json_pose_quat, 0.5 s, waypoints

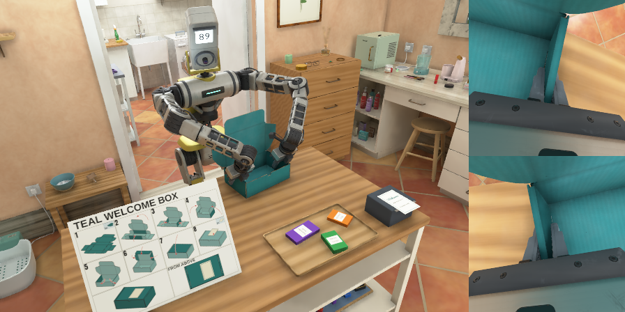R 415 -98 40, -55 -3 -84, -7 100 1, 15. L 410 134 31, -49 -4 -87, -8 100 0, 9. Base. Camera 1406 -639 800, -76 42 -49, 52 85 -6
{"right": {"position": [0.415, -0.098, 0.040], "rotation": [0.285, 0.032, -0.958, 0.006], "gripper": 0.015}, "left": {"position": [0.410, 0.134, 0.031], "rotation": [0.256, 0.037, -0.966, 0.012], "gripper": 0.009}, "base": [0.000, 0.000, 0.000]}

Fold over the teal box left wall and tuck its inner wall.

{"right": {"position": [0.417, -0.098, 0.043], "rotation": [0.293, 0.040, -0.955, -0.036], "gripper": 0.005}, "left": {"position": [0.408, 0.135, 0.023], "rotation": [0.271, 0.037, -0.962, 0.010], "gripper": 0.006}}
